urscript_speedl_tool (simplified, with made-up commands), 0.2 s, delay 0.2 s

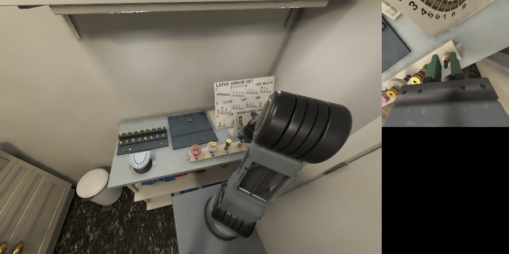R 292 563 430, 7 92 39, 99 0 -16, 22. Base. Camera 664, 0 75 67, 100 0 0

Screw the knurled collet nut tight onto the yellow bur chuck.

speedl(in_tool([0.081, -0.076, -0.097, 0.03, -0.10, -0.08]), a=5)
rq_move(196)
set_base([0.000, 0.000, 0.00])
